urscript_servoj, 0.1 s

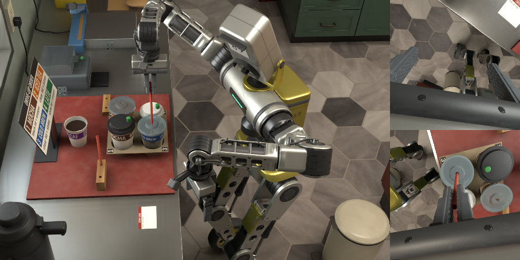R joints 130 43 -94 105 126 -96 -5, 368 -135 301, 5 14 -99, 94 -33 0, 8. L joints -22 129 35 102 126 -89 31, 394 314 251, 0 0 -100, 0 -100 0, 110. Torso joints 434. Base. Camera 813 1167 1461, -30 -65 -70, -92 40 3
servoj([2.2679, 0.7429, -1.6408, 1.8326, 2.1918, -1.6728, -0.0805]) # right
rq_move(237) # right
servoj([-0.3836, 2.2479, 0.6060, 1.7798, 2.2021, -1.5522, 0.5364]) # left
rq_move(0) # left
set_torso([0.434])
set_base([0.000, 0.000, 0.0000])

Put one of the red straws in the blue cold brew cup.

servoj([2.2425, 0.7580, -1.6484, 1.8713, 2.1674, -1.6434, -0.0701]) # right
rq_move(235) # right
set_base([0.000, 0.000, -0.0004])
